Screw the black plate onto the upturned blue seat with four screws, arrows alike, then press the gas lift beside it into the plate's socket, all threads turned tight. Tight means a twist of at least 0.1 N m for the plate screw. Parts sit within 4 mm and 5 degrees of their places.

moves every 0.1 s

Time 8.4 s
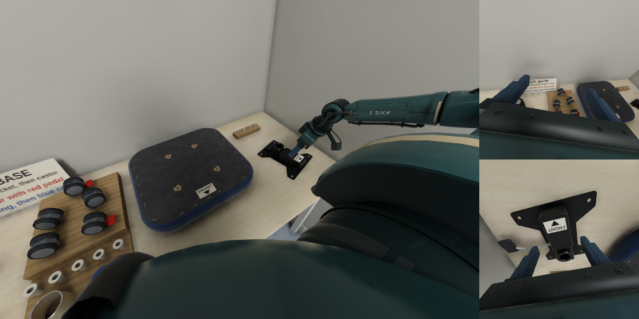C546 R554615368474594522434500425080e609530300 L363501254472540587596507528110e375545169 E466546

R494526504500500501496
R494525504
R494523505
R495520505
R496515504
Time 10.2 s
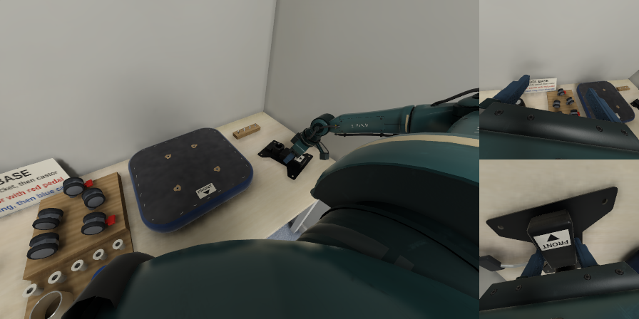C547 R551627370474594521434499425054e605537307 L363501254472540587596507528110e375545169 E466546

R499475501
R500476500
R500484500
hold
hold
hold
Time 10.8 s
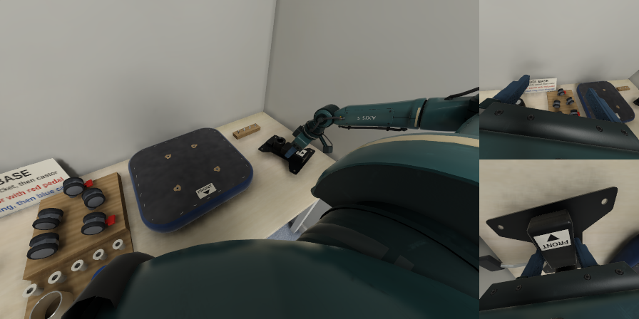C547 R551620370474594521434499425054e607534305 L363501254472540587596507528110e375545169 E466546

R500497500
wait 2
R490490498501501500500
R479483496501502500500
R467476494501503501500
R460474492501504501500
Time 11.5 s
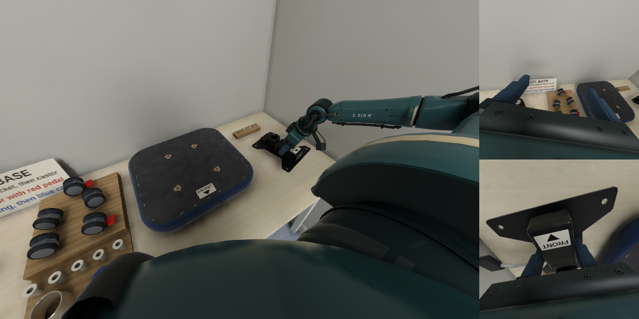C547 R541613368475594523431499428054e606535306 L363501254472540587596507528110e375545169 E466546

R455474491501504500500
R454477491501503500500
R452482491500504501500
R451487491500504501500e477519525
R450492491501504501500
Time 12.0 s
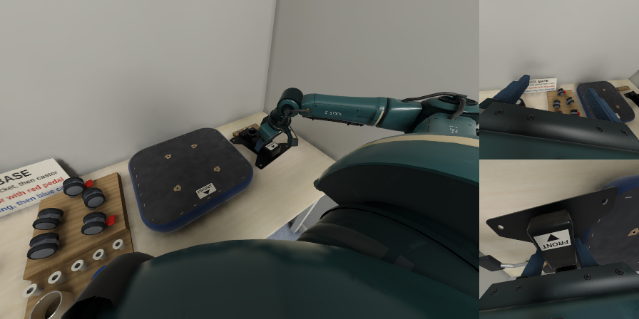C547 R516605364477594525426500433054e598544316 L363501254472540587596507528110e375545169 E466546

R449494491501504501500
R449496490501505501500
R449496490501504501500
R450496490501504500500
R451496490501504500500
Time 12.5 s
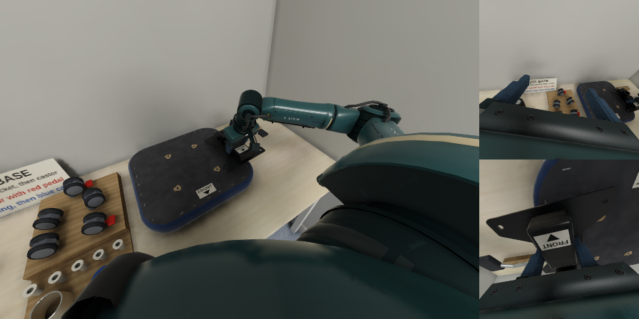C547 R489604359480594527420500440054e577556329 L363501254472540587596507528110e375545169 E466546

R454496491501504501500
R460496492500503501500
R471497494500502501500
R481497496501501501500
R492497498
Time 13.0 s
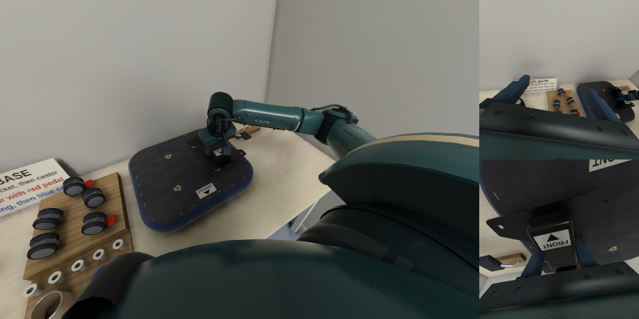C547 R473603356480594528418500443054e559561335 L363501254472540587596507528110e375545169 E466546

R497497499501500500500
hold
hold
hold
R488500494e489498503
R475503487
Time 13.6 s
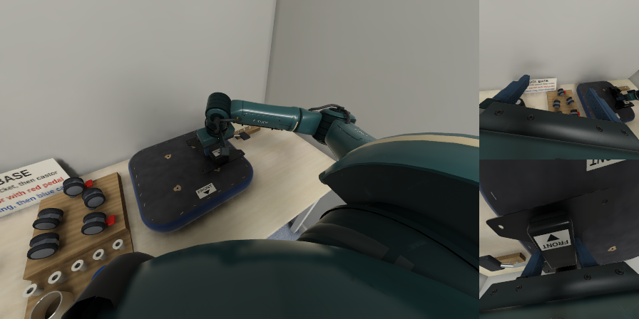C547 R471604355481594528417500444054e557561336 L363501254472540587596507528110e375545169 E466546

R464506482
R463507481
R466508483
R473507487
R482509491
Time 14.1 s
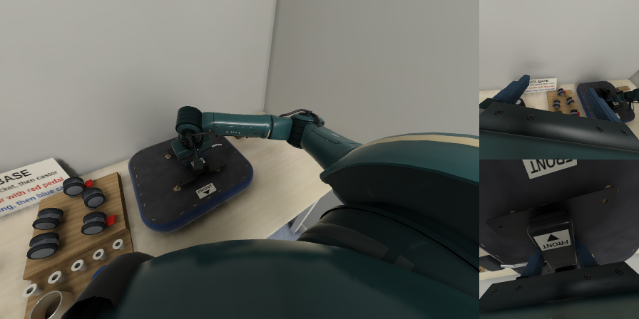C547 R454608347481594528417500444054e539565336 L363501254472540587596507528110e375545169 E466546

R490511494
R496510497
R499507499
R500502500
hold
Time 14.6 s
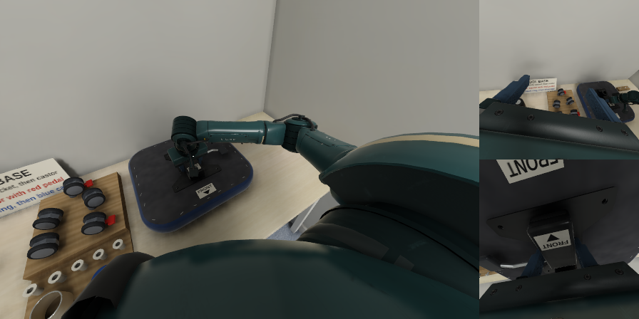C546 R451613345480594528418500443054e537567335 L363501254472540587596507528110e375545169 E466546

R501501500
hold
hold
R500503500500500499520
hold
R500502500
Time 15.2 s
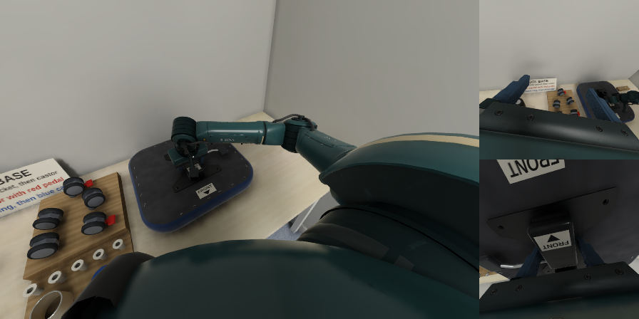C546 R451614345481594528418500443071e537567335 L363501254472540587596507528110e375545169 E466546

hold
hold
hold
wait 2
R502488496
R505476493
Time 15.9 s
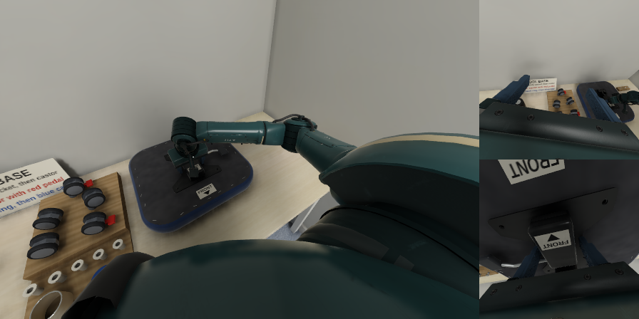C546 R451612345481594528418500443074e537567335 L363501254472540587596507528110e375545169 E466546

R506469491
R508471492500500500460
R511479498500498499460
R515488505500495498460
R517495508501486494460
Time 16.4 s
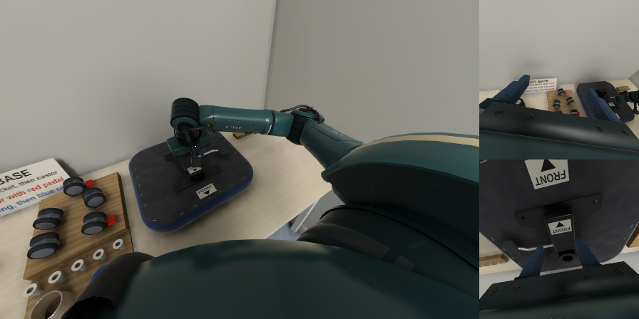C546 R457600343481594528420502441053e541561337 L363501254472540587596507528110e375545169 E466546

R517498509501477490500
R519499511501471488500
R522500513501470487500
R524500515501469488500
R524500515501469488500
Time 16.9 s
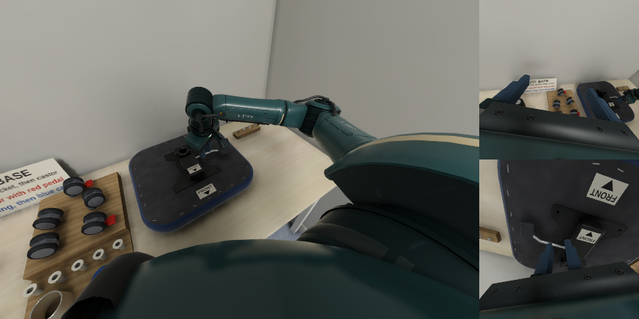C546 R467599349488597522460516410022e549556338 L363501254472540587596507528110e375545169 E466546

R524500515500468489500
R523501514500468489500
R526502516499468489500
R529503517498468490500
R530507518498468490500
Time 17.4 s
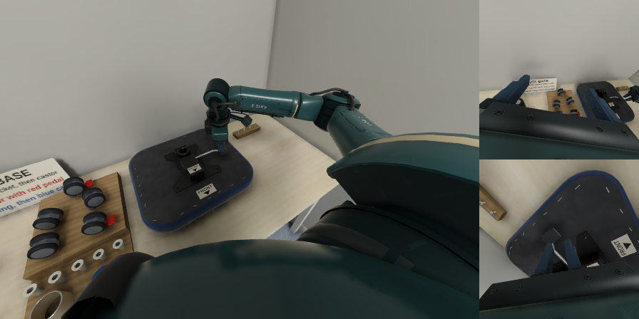C546 R481600357495599516519517403022e558551338 L363501254472540587596507528110e375545169 E466546

R529510518498468491500
R527514517497468491500
R525516516497469491500
R522517514497471492500
R520515512497475494500
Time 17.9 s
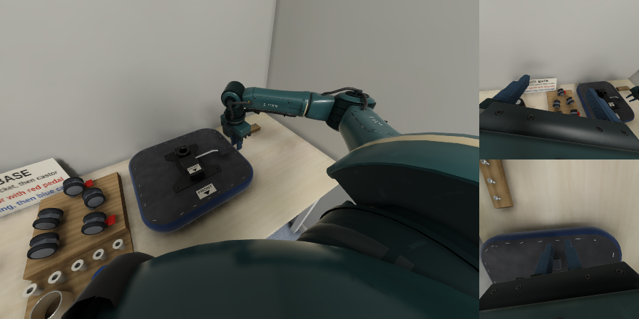C546 R495607366503599511570506429022e565551336 L363501254472540587596507528110e375545169 E466546

R516512508497481496500
R510508506498488497500
R504504503499494498500
hold
hold
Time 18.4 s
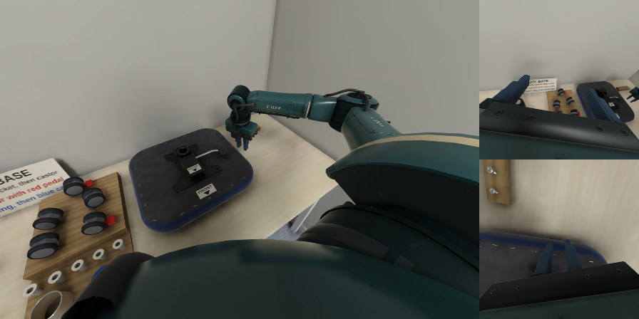C546 R499611369506599508583500444022e566551336 L363501254472540587596507528110e375545169 E466546

R500499500
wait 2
B503497500
B511491499
B523483499
B532476499
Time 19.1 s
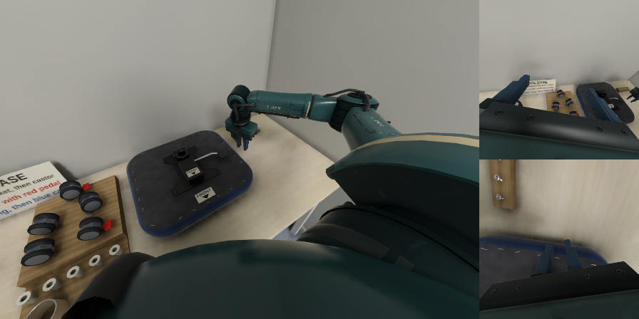C546 R499611369506599509583500444022e566551336 L363501253472540587596507528110e375545170 E466546

B536473499
B533474499
B526480499
B514489500
hold
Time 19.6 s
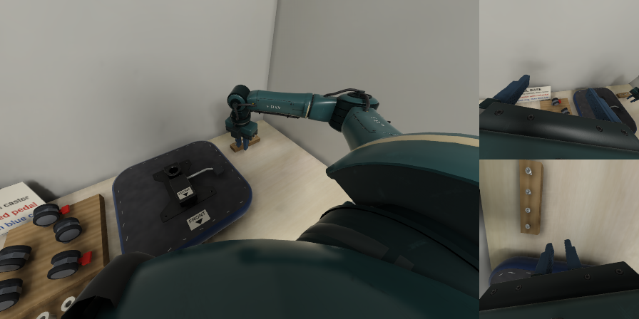C547 R499611369506599508583500444022e566551335 L363501254472540587596507528110e375544169 E466546

hold
hold
hold
hold
hold
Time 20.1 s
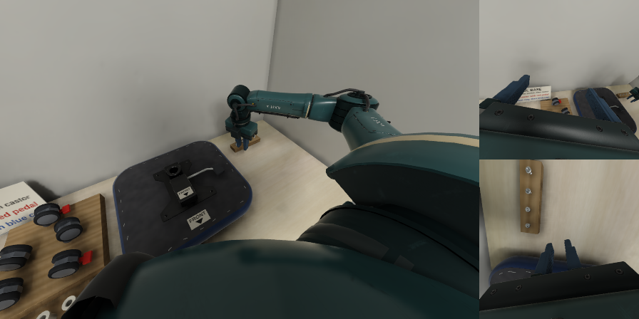C546 R499611369506599509583500444022e566551336 L363501254472540587596507528110e375545169 E466546

R495503513500496500500
R490507527500492500500
R486510536500489500500
R486510539500488500500
R488508532500490500500
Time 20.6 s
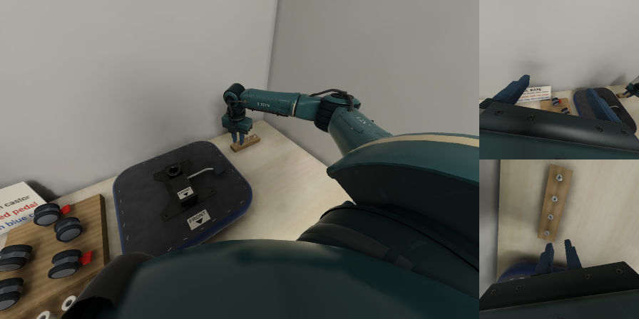C546 R494615383505599509590500456022e556552338 L363501254472540587596507528110e375545169 E466546

R492505521501494500500
R496503510501497500500
R499501504
hold
hold
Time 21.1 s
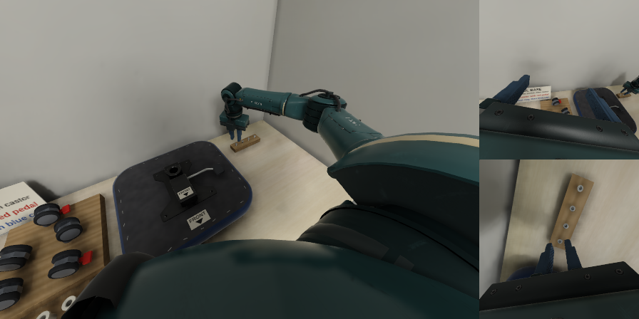C546 R492616388504599510592500462022e550553339 L363501254472540587596507528110e375545169 E466546

hold
R501509501
R502518502
R501521502
R501516502
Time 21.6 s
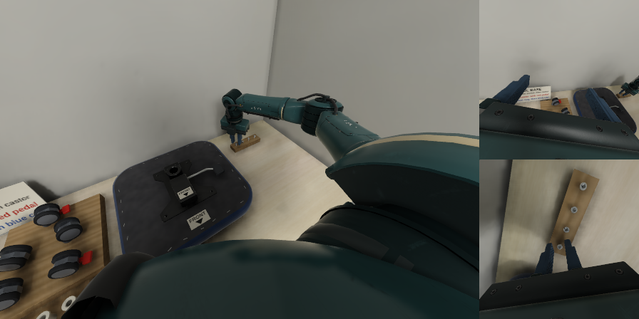C546 R493623389504599510592500461022e549555338 L363501254472540587596507528110e375545169 E466546

R500508501
R500503500
hold
R500500500500500500478
hold
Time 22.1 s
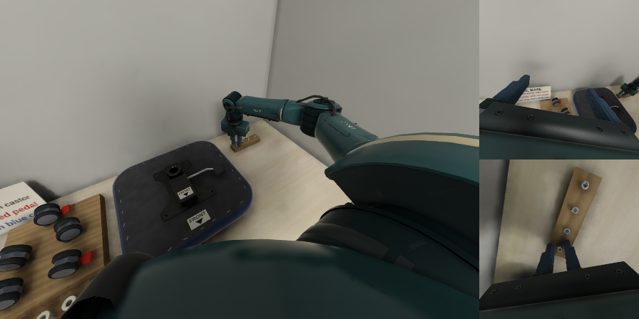C546 R493624389504599510592500461015e549556338 L363501254472540587596507528110e375545169 E466546

hold
hold
hold
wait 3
R500490500
R500481499
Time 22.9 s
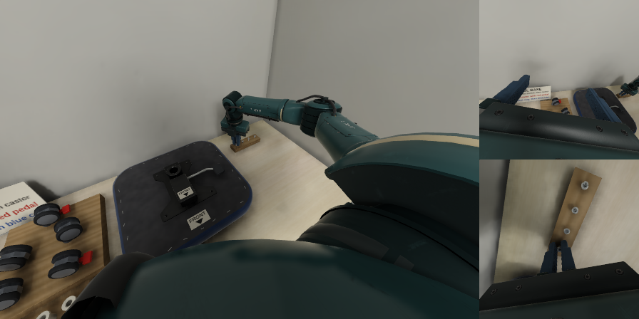C546 R493623389504599510592500461009e549556338 L363501254472540587596507528110e375545169 E466546

R498477493
R496479486500498500500
R494481478499492500500
R492482471499486500500
R489481463499482500500
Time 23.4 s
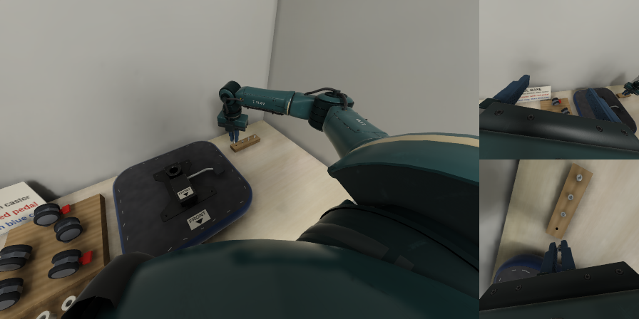C546 R490612380503599510596500472009e555551338 L363501254472540587596507528110e375545169 E466546

R487480457499481500500
R486480454499481500500
R487480454499481500500
R487481454499481500500
R487483455500481500500
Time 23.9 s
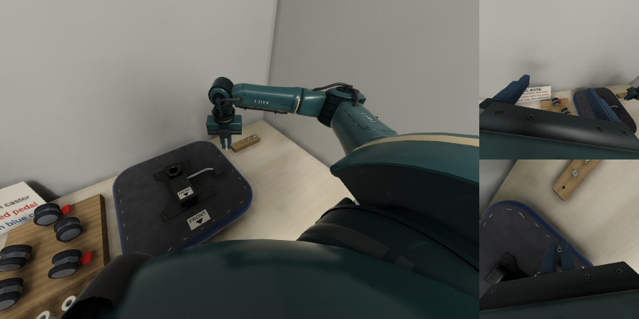C546 R483601357499600510600500506009e558548338 L363501254472540587596507528110e375545169 E466546

R486489454500481500500
R485495453500481500500
R486502453500481500500
R487509456500481500500
R488515460500483500500
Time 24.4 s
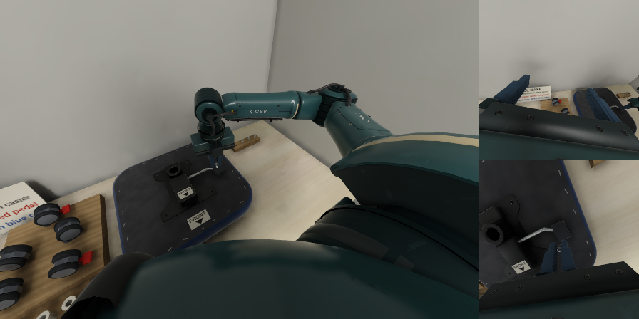C546 R476599332496599510591500541009e553549339 L363501254472540587596507528110e375545169 E466546

R490519465500486500500
R492517474500490500500
R495514483500494500500
R497507492500497500500
hold
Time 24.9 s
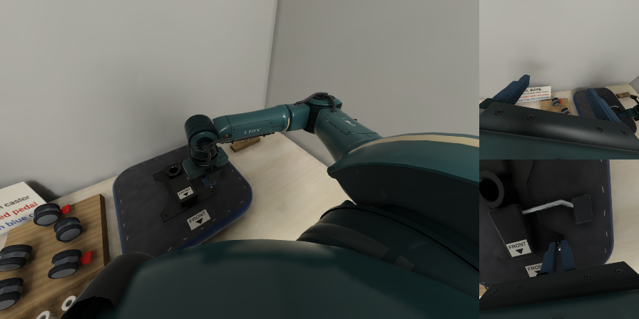C546 R473607320494599509583500555009e548554339 L363501254472540587596507528110e375545169 E466546

R500500500
hold
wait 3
R500505500
R500510499
R500511499
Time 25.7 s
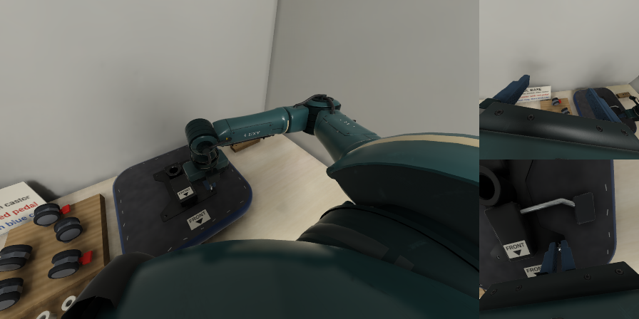C546 R473609320494599509583500555009e548555339 L363501254472540587596507528110e375545169 E466546

R500508499
R500506500
R500506500
hold
hold
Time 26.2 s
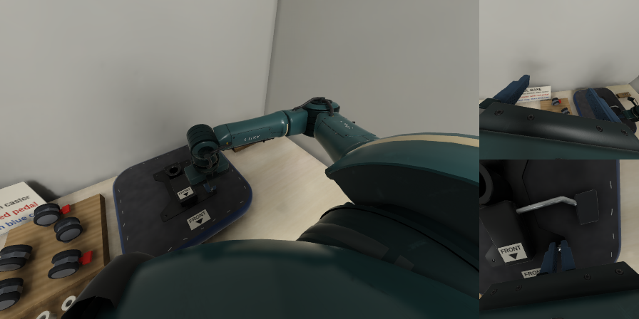C546 R473612320494599509583500555009e548556338 L363501254472540587596507528110e375545169 E466546

hold
R501503499
R501506499
hold
hold
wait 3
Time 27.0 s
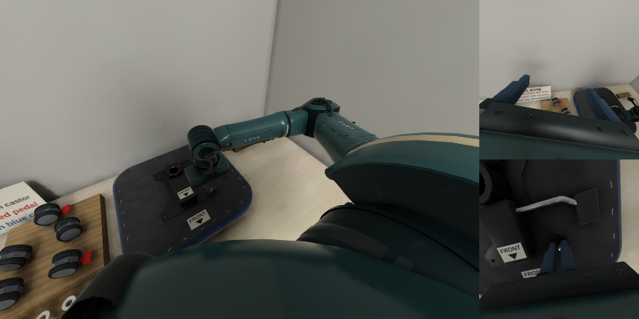C546 R473613320494599509583500555009e548556338 L363501254472540587596507528110e375545170 E466546

R501502500499500499510
R501500500
R501499500500500500500
hold
hold
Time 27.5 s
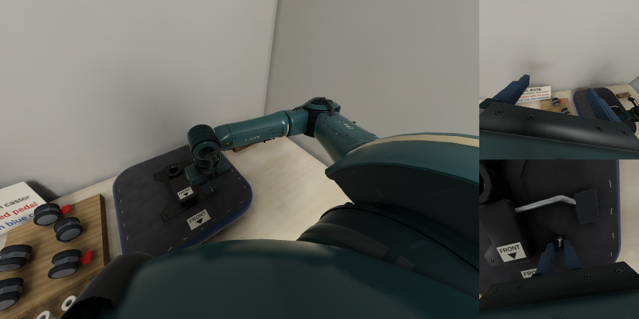C546 R473612320494599509583500555019e549556338 L363501254472540587596507528110e375545169 E466546

R499500500
hold
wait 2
R500500500496501498500
R500499500491503497500
R500498501487504495500
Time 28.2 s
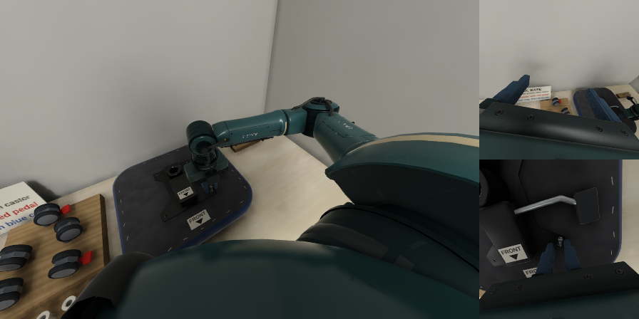C546 R473612319497600501585502553019e548556338 L363501254472540587596507528110e375545169 E466546

R500498501484505494500
R500498501483505493500
R500498500483505493500
R500497500483506492500
R500497501484506492500
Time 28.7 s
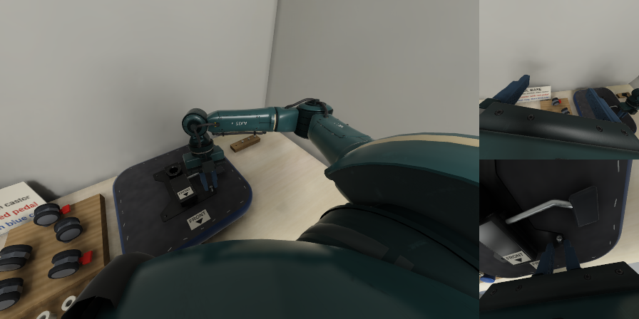C546 R473611320509595470590505543019e544557338 L363501254472540587596507528110e375545169 E466546

R500496501484505492500
R500496501484505491500
R500497501485504491500
R500497501487504492500
R500497501491503495500
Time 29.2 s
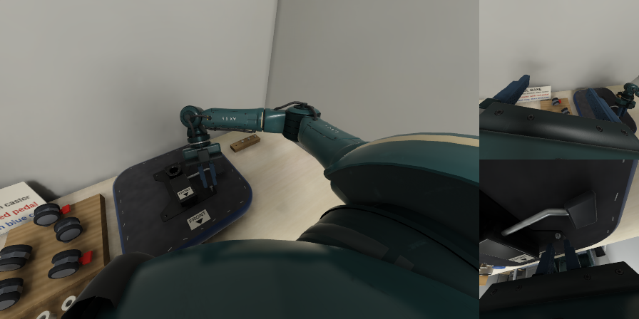C546 R473609321519581445594501534019e537559337 L363501254472540587596507528110e375545169 E466546

R500498501494502497500
R500500500497500498500
R500500500499500499500
hold
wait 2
R500505500499501500500
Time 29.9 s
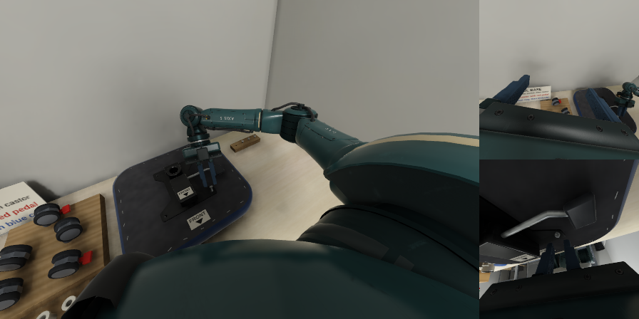C546 R473609321521579442594500534019e535560337 L363501254472540587596507528110e375545169 E466546

R500510501497502499500
R500512501497503499500
R500510501497503499500
R500506500
hold
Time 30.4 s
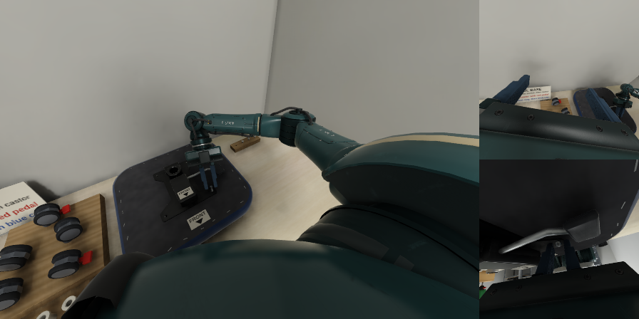C546 R473613321519576437596500530019e535563336 L363501254472540587596507528110e375545169 E466546

hold
R500500500500500500480
hold
hold
hold
